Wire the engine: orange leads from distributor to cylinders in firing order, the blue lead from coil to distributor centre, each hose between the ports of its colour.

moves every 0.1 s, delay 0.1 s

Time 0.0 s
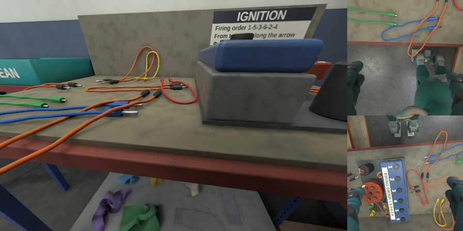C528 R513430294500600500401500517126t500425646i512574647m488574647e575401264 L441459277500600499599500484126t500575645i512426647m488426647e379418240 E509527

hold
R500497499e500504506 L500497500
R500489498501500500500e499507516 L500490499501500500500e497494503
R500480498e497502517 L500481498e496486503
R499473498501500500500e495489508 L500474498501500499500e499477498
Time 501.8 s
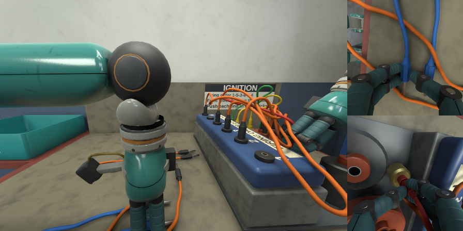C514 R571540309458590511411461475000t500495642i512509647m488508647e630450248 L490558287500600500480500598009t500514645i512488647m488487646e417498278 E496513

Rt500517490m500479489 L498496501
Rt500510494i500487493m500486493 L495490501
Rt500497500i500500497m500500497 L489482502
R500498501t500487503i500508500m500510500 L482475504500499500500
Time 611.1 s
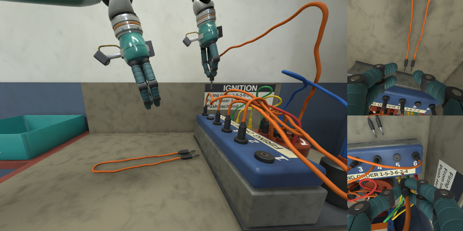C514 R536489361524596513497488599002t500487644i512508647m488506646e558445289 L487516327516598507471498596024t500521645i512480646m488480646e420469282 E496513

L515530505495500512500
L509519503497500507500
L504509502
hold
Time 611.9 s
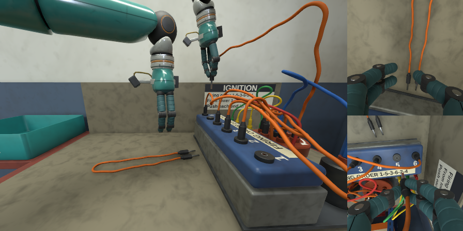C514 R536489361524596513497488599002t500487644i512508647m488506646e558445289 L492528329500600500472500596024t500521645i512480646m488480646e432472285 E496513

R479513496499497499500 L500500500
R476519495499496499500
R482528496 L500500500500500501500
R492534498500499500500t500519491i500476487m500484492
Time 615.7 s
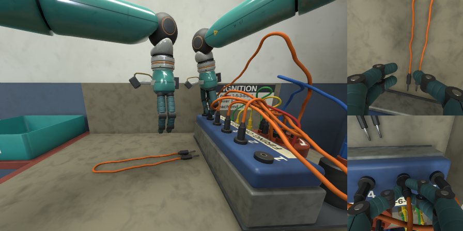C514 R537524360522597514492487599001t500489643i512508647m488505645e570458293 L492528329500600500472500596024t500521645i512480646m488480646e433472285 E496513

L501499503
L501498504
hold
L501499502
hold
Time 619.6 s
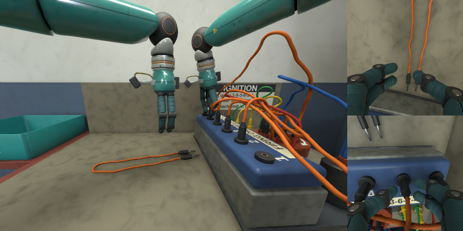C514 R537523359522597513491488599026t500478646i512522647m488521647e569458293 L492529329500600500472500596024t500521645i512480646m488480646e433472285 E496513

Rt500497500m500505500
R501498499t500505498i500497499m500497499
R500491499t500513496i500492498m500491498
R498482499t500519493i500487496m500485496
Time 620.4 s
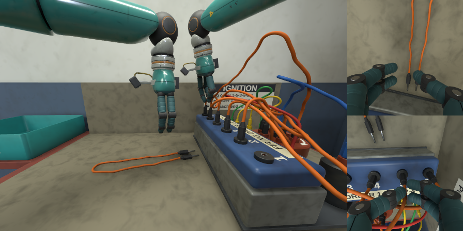C514 R533511359522597514492488599007t500489642i512513645m488514644e566453292 L492528329500600500472500596024t500521645i512480646m488480646e433472285 E496513

R493448498510515510500t500493502
R502446498513523513500t500499501
R508453499513529515500
R509464499510533516500t500501500
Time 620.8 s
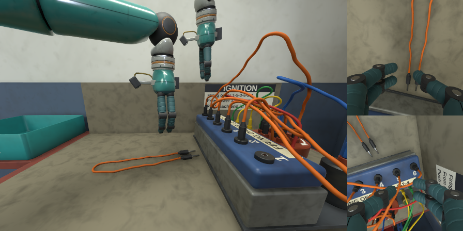C514 R531489359512596525521473594025t500478646i512520647m488520646e570443288 L492529329500600500472500596024t500521645i512480646m488480646e433472285 E496513

R509472499508535516500
R510477499506535516500
R510481498505536516500e514489491
R510483498504536515500e511489491 L502501501
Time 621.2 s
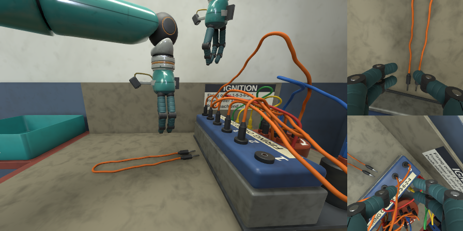C514 R535477358504595532570475567025t500479646i512520647m488520646e579437284 L492529329500600500472500596024t500521645i512480646m488480646e433472285 E496513

R510485498503536515500e510491492 L507504503
R509486499503536516500 L515509507
R509488499502536516500 L524514512500499499500
R509489498501536515500 L531518516
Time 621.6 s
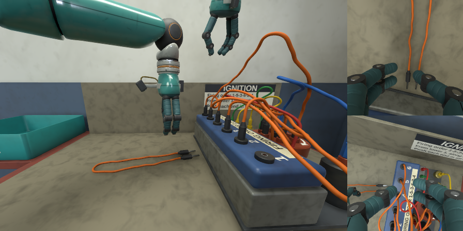C514 R539471358500593536598492519025t500479645i512520647m488520646e583433280 L497531332500600500472500596024t500521645i512480646m488480646e437473285 E496513

R508490498500537515500 L533520517
R508491497500537515500 L531518515
R507493497500537515500 L523514511500500500500
R506493497500535514500 L514509507
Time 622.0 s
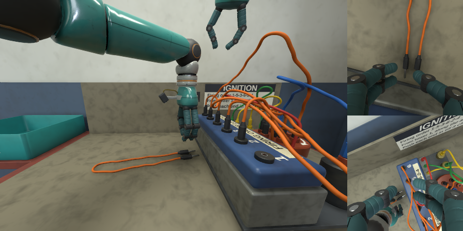C514 R542467356499593537593515466025t500479645i512520647m488520646e586431278 L510539338500600500471500596024t500521645i512480646m488480646e456478284 E496513

R505494498499530512500
R504496498499525509500
R503498499500518507500e501494496
R502498499500511504500 L500500500
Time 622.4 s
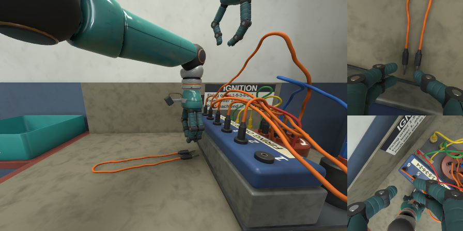C514 R544464356499593537567528431025t500479645i512520647m488520646e588430276 L512540340500600500471500596024t500521645i512480646m488480646e464479283 E496513

R501499499500505502500
hold
R500500500
hold
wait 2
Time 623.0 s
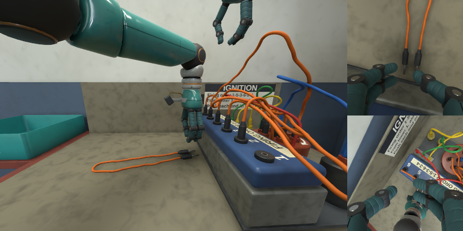C514 R545464355499593537561530427025t500479645i512520647m488520646e588428275 L512540340500600500471500596024t500521645i512480646m488480646e463479283 E496513

L500499501
hold
hold
hold
L500506499
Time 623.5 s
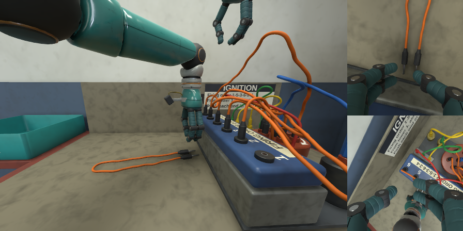C514 R545464355499593537561530427025t500479645i512520647m488520646e588428275 L512540340500600500471500596024t500521645i512480646m488480646e464479283 E496513

L500513498t500496499i500503499m500502499
L500521498t500499500i500501500m500501500
L500526498t500496499i500503499m500503499
L500526498t500492498i500506499m500506499
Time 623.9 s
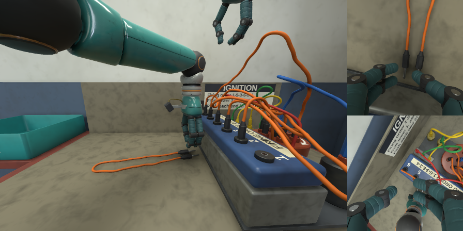C514 R545464355499593537561530427025t500479645i512520647m488520646e588428275 L512547339500600500471500596021t500519645i512481646m488481646e463481283 E496513

L501522499t500501501i500499501m500500501
L501517500
L500514499t500506502
L501511496e499503499
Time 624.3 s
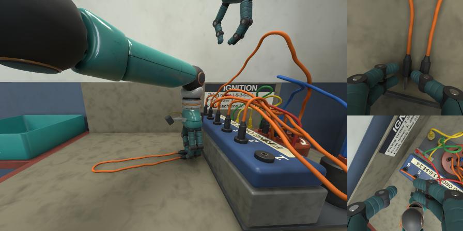C514 R545464355499593537561530427025t500479645i512520647m488520646e588428275 L512555339500600500471500596019t500519645i512482646m488482646e465487282 E496513

L502508493m500499500e496501500
L502504494
hold
L500503499
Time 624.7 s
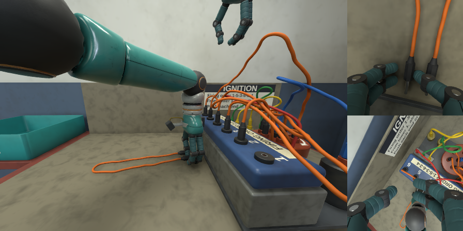C514 R545464355499593537561530427025t500479645i512520647m488520646e588428275 L513558337500600501471499596024t500522646i512481647m488481647e464488282 E496513

Lt500498500
Lt500495500i500505500m500504500
L499503500m500505500
L499502500t500494500i500505500
L499502500t500494500i500506500m500505500
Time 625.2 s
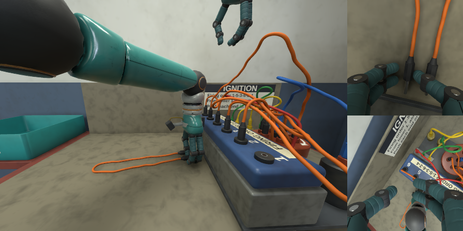C514 R545464355499593537561530427025t500479645i512520647m488520646e588428275 L512558337500600501471499596020t500520646i512483647m488483647e464488282 E496513

L499502500t500494500i500505500m500505500
L499502500t500494500i500506500m500505500
Lt500498499i500503500m500501500
Lt500493497i500504498m500504498
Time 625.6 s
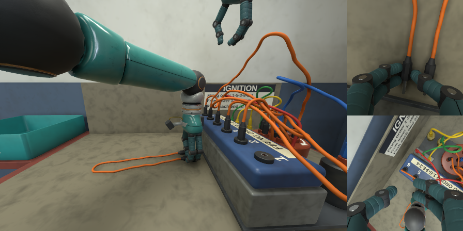C514 R545464355499593537561530427025t500479645i512520647m488520646e588428275 L512558338500600501471499596012t500517647i512488647m488487647e464488282 E496513

Lt500488495i500508496m500508497
Lt500484493i500511495m500511495
hold
hold
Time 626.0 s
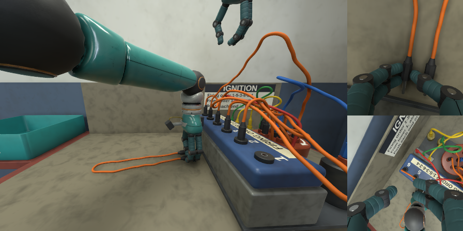C514 R545464355499593537561530427025t500479645i512520647m488520646e588428275 L512558338500600501471499596009t500515645i512489647m488488646e464488282 E496513

L499497499
L496491499
L489480500500499500500t500488495i500509496m500509496
L482473500501496498500t500490496i500508497m500507497
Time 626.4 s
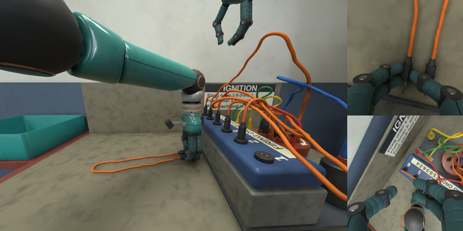C514 R545464355499593537561530427025t500479645i512520647m488520646e588428275 L511556337500600500471500596009t500515645i512489647m488488646e462487282 E496513

L477470501504485492500
L474470500506474487500
L475470500505468483500t500489496m500508497e432492498
L477472499504467480500t500490497e437496493
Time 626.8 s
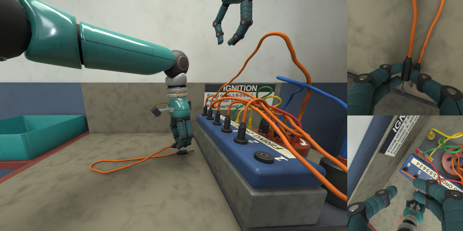C514 R545464355499593537561530427025t500479645i512520647m488520646e588428275 L503544338510599507451499587009t500515645i512489647m488488646e441482285 E496513

L479475499502467479500e442501488
L479477500500467478500t500490496m500507497e448505485
L480477500498468476500e452507482
L480477500496470475500e456508479
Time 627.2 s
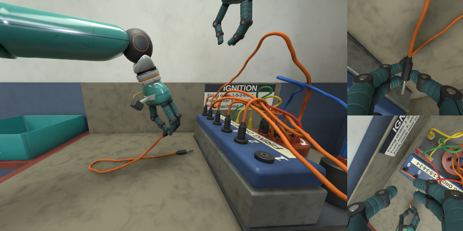C514 R545464355499593537561530427025t500479645i512520647m488520646e588428275 L494533338533592522418516554009t500515646i512489647m488488646e416482280 E496513

L480478500494471474500
L481478500492472473500
L482480500490474472500t500489496m500508497
L482479501489475471500t500490496
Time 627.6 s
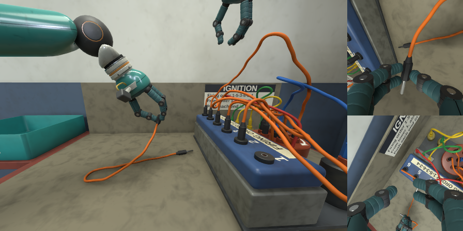C514 R545464355499593537561530427025t500479645i512520647m488520646e588428275 L486523338553577535416552514009t500515646i512489647m488488646e398486271 E496513

L481478501488477470500
L481477500487479469500e475511474
L481477501486481468500
L482476501484483468500
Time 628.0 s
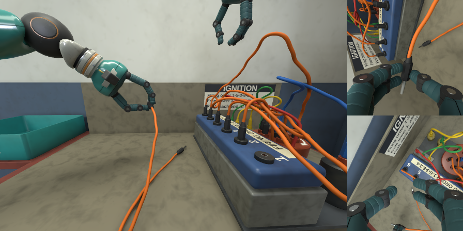C514 R545464355499593537561530427025t500479645i512520647m488520646e588428275 L478512338569556545448582478009t500515646i512489647m488488646e386492260 E496513

L482474501483486468500t500489495i500509496m500509497
L482471502483488467500t500487495i500510496m500510497
L481469502482490466500t500486494i500511495m500511496
L481465503482493466500
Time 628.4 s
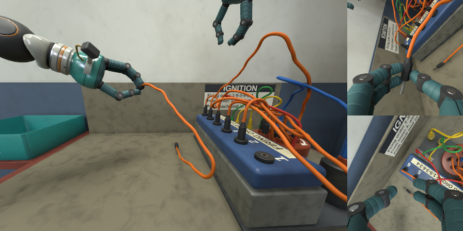C514 R545464355499593537561530427025t500479645i512520647m488520646e588428275 L470500339580531552499587450009t500515645i512489647m488488646e380498251 E496513

L482460504483495469500
R499501500 L483456505485497473500
R492502498498501500500 L487453505491499482500e498490503
R483505496495503501500 L492454505495500491500e498479508
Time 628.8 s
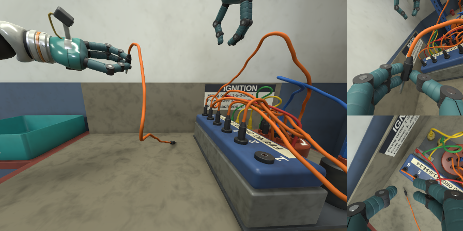C514 R544464355499593537561530427025t500479645i512520647m488520646e588428275 L462483341584505554540563433009t500515645i512490646m488488646e379503247 E496513

R470508493491505501500 L495456505e499475510
R460511490487507501500 L496462505e500477509
R450516487484509502500 L497467504
R445521485483510503500 L497470503
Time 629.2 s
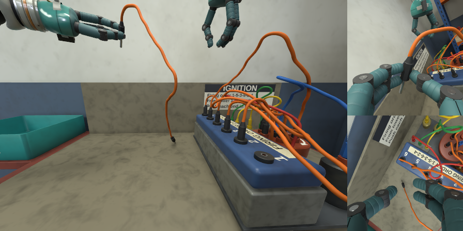C514 R533467352499597525556521420025t500479645i512520647m488520646e576429280 L459463343584501554545556430009t500515645i512490646m488488646e378493251 E496513

R447528483484509505500 L498474502t500488495i500509496m500509496
R452535482486508507500 L499479502t500490496i500508497m500508497
R461542481488507510500 L501482501i500507497
R468549480491506512500 L501485501
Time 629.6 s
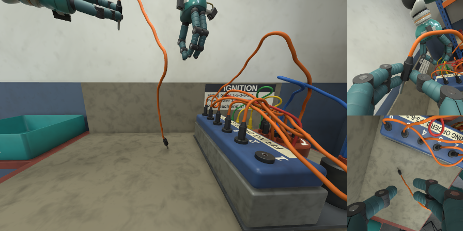C514 R510479344494600502543504410025t500479645i512520647m488520646e559436286 L458452344584500554545557431009t500515645i512490646m488488646e379486253 E496513

R475550481493505513500 L500487501
R480550482494504512500 L500488500t500489496i500508497m500509497
R485548485496503509500 L500489500t500488495i500509496m500510496
R489546488498502506500 L500490500t500486494i500510495m500511495
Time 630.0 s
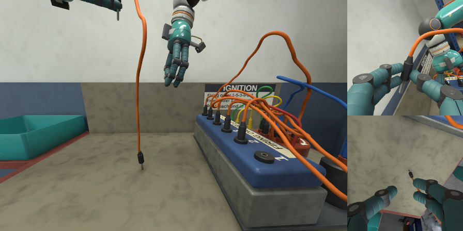C514 R498500336477597491536500407025t500479645i512520647m488520646e565446290 L458446344584500554545557431009t500515645i512490646m488488646e380483255 E496513

R494542490499501504500 L500489500
R497538492 L500489500i500510496
R499529494 L500489500
R499520496 L500490500
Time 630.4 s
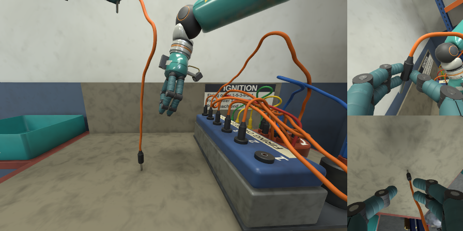C514 R494519331471595490534500406025t500479645i512520647m488520646e570455292 L458441344584500554545557431008t500515645i512490646m488489646e381480256 E496513

R499510498
L500498500
hold
hold
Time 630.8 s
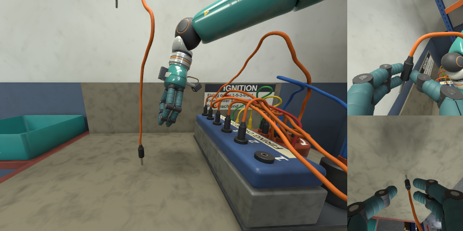C514 R494524330471595490534500406025t500479645i512520647m488520646e570457292 L458438344584500554545557431008t500515645i512490646m488489646e381479256 E496513

hold
hold
hold
hold
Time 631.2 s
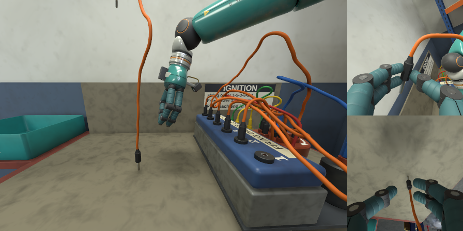C514 R494524330471595490534500406025t500479645i512520647m488520646e570457292 L458438344584500554545557431008t500515645i512490646m488489646e381479256 E496513

hold
hold
hold
hold
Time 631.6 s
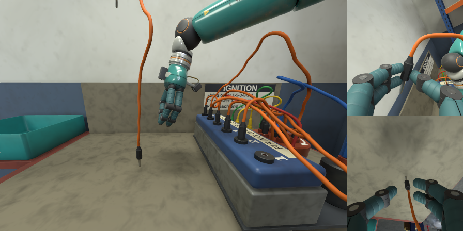C514 R494524330471595490534500406025t500479645i512520647m488520646e570457292 L458438344584500554545557431008t500515645i512490646m488489646e381479256 E496513

hold
hold
hold
hold
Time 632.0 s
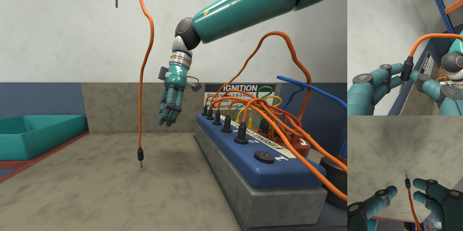C514 R494524330471595490534500406025t500479645i512520647m488520646e570457292 L458438344584500554545557431008t500515645i512490646m488489646e381479256 E496513

hold
hold
hold
hold
R496507498501500500500
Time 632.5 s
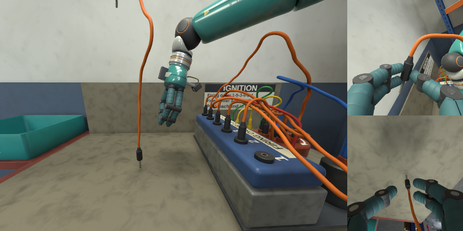C514 R494524330471595490534500406025t500479645i512520647m488520646e570457292 L458438344584500554545557431008t500515645i512490646m488489646e381479256 E496513

R491516495502500500500
R485527491503500500500e492506502
R480532489503500501500
R479531489503501501500
